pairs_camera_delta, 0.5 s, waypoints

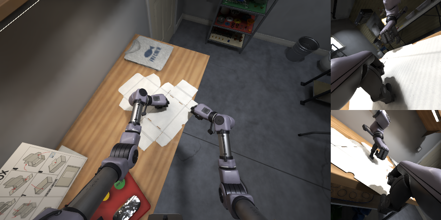R 177 22 831, -28 10 95, -70 -70 -13, 9, tips 15 19 109, 22 42 64, 5 44 74, -11 40 66, -27 37 60. L 1 -22 865, 34 27 90, -92 27 27, 8, tips 16 -19 108, 22 -42 64, 5 -44 74, -11 -40 67, -27 -37 60. Base. Head 0 69. Camera 808, 0 -37 -93

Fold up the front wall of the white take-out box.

R: position x=-5 y=+8 z=+29 rotation rx=+1.9 ry=-2.5 rz=+0.9 grip=-1 thumb thumb_x=+0 thumb_y=+0 thumb_z=+0 index index_x=+0 index_y=+0 index_z=+0 middle middle_x=+0 middle_y=+0 middle_z=+0 ring ring_x=+0 ring_y=+0 ring_z=+0 little little_x=+0 little_y=+0 little_z=+1 | L: position x=+5 y=+16 z=+13 rotation rx=-0.2 ry=+3.7 rz=-0.3 grip=+1 thumb thumb_x=-1 thumb_y=+1 thumb_z=+0 index index_x=+0 index_y=+0 index_z=+1 middle middle_x=+0 middle_y=+0 middle_z=+0 ring ring_x=+0 ring_y=+0 ring_z=+0 little little_x=+0 little_y=+0 little_z=+0 | base forward=+0 left=+0 turn_left=+0.0 | head pan=+0.1 tilt=+0.0
